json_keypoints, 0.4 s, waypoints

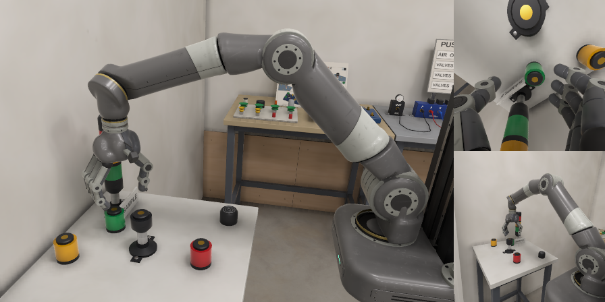R 722 3 122, 3 -4 -100, 70 71 -1, 89, tips 0 -63 176, 30 50 178, 0 50 178, -30 50 178. Base. Camera 338 769 591, 13 -91 -39, -99 -16 4
{"arm": {"points": [718.1, 8.2, 242.2, 683.9, -35.6, 122.7, 760.1, 42.1, 122.0], "thumb": [0.0, -62.6, 175.6], "index": [30.3, 49.6, 178.0], "middle": [0.0, 49.6, 178.0], "ring": [-30.3, 49.6, 178.0]}, "base": [0.0, 0.0, 0.000]}

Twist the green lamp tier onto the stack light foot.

{"arm": {"points": [739.0, 3.6, 224.5, 707.7, -34.1, 105.0, 781.1, 27.3, 104.7], "thumb": [0.0, -51.2, 175.7], "index": [30.3, 43.5, 178.0], "middle": [0.0, 43.5, 178.0], "ring": [-30.3, 43.5, 178.0]}}
